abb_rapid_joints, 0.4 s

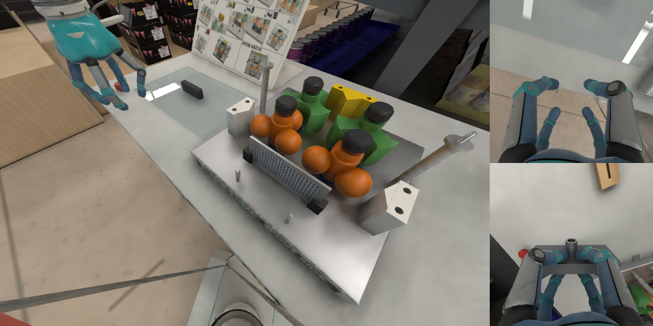R joints 50 89 -64 114 88 -73 -46, 372 -432 958, -1 0 -100, 12 99 0, 22, tips 0 -17 121, 18 0 123, 0 18 122, -18 0 122. L joints 46 73 -61 116 -105 77 -1, 382 340 911, 1 -1 -100, 58 -82 1, 54, tips 0 33 123, 33 0 123, 0 -34 123, -33 0 123. Torso joints 517. Base. Head 15 54. Camera 147 19 1101, 57 15 -81, 26 -97 0
T_ROB_R: MoveAbsJ [49.9,89.2,-63.8,114.2,88.2,-72.7,-45.7], vmax, fine, tool0;
T_ROB_R: g_MoveTo 22.4;
T_ROB_R: Set_thumb [0.0,-17.4,120.9];
T_ROB_R: Set_index [17.6,0.0,122.5];
T_ROB_R: Set_middle [0.0,18.4,122.3];
T_ROB_R: Set_ring [-18.4,0.0,121.7];
T_ROB_L: MoveAbsJ [46.5,72.9,-61.0,116.4,-104.9,77.5,-1.3], vmax, fine, tool0;
T_ROB_L: g_MoveTo 53.9;
T_ROB_L: Set_thumb [0.0,33.4,122.9];
T_ROB_L: Set_index [33.3,0.0,123.1];
T_ROB_L: Set_middle [0.0,-34.0,123.1];
T_ROB_L: Set_ring [-33.4,0.0,122.9];
Set_torso [516.6];
Set_base [0.0,0.0,0.0];
Set_head [14.9,54.0];

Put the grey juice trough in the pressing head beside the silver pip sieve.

T_ROB_R: MoveAbsJ [61.1,75.4,-64.3,117.2,87.2,-82.9,-15.0], vmax, fine, tool0;
T_ROB_R: g_MoveTo 7.7;
T_ROB_R: Set_thumb [1.0,-3.3,112.9];
T_ROB_R: Set_index [-14.4,3.0,100.1];
T_ROB_R: Set_middle [5.5,-12.6,100.3];
T_ROB_R: Set_ring [9.5,2.5,103.7];
T_ROB_L: g_MoveTo 53.8;
T_ROB_L: Set_index [32.6,0.0,123.0];
T_ROB_L: Set_middle [0.0,-34.1,123.1];
T_ROB_L: Set_ring [-33.6,0.0,122.9];
Set_head [14.8,54.0];
